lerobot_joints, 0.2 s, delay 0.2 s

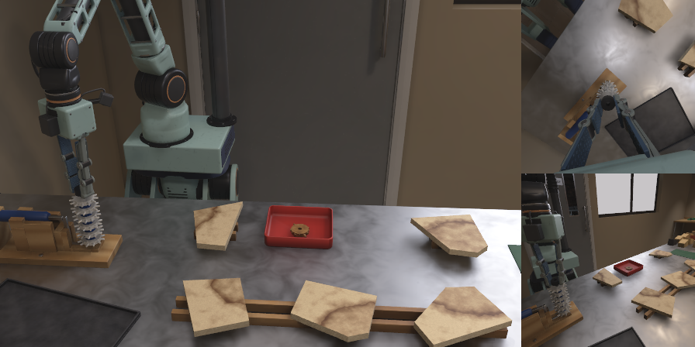R joints 26 14 24 102 -6 65 -149, 477 -44 175, 1 0 -100, 51 86 0, 27. Torso joints 302. Camera 1420 468 743, -87 -13 -48, -14 99 -2
{"j1.pos": 26.0, "j2.pos": 14.1, "j3.pos": 24.1, "j4.pos": 101.5, "j5.pos": -6.5, "j6.pos": 65.3, "j7.pos": -149.0, "grip.pos": 19, "t1.pos": 301.7}

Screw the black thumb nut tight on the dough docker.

{"j1.pos": 20.6, "j2.pos": 13.6, "j3.pos": 17.5, "j4.pos": 101.6, "j5.pos": -4.4, "j6.pos": 65.1, "j7.pos": -104.0, "grip.pos": 0, "t1.pos": 301.6}
